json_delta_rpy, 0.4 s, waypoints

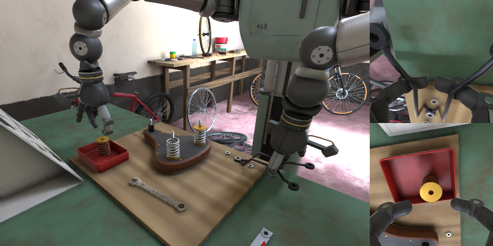R 617 -311 96, 0 0 -100, -9 -100 0, 50, tips 0 -35 130, 23 102 129, 0 33 132, -23 101 131. L 384 134 32, -11 -13 -99, 99 -9 -10, 6, tips 0 13 129, 23 -102 129, 0 -11 131, -23 -102 129. Base. Camera 891 248 368, -70 -59 -40, -65 76 0

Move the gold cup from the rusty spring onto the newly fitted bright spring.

{"right": {"position": {"x": -0.5, "y": 0.1, "z": -23.4}, "rotation": {"roll": 0.3, "pitch": -0.3, "yaw": 0.3}, "grip": 0.41, "thumb": {"thumb_x": 0.0, "thumb_y": -0.4, "thumb_z": 0.5}, "index": {"index_x": 0.0, "index_y": 0.1, "index_z": -0.1}, "middle": {"middle_x": 0.0, "middle_y": 0.8, "middle_z": 0.0}, "ring": {"ring_x": 0.0, "ring_y": 3.0, "ring_z": -2.0}}, "left": {"position": {"x": 0.0, "y": 0.4, "z": 0.2}, "thumb": {"thumb_x": 0.0, "thumb_y": -1.0, "thumb_z": -0.8}, "index": {"index_x": 0.0, "index_y": 0.2, "index_z": 0.3}, "middle": {"middle_x": 0.0, "middle_y": 0.2, "middle_z": 0.4}, "ring": {"ring_x": 0.0, "ring_y": -0.6, "ring_z": 0.1}}, "base": {"forward": -0.1, "left": -0.4, "turn_left": 0.0}}
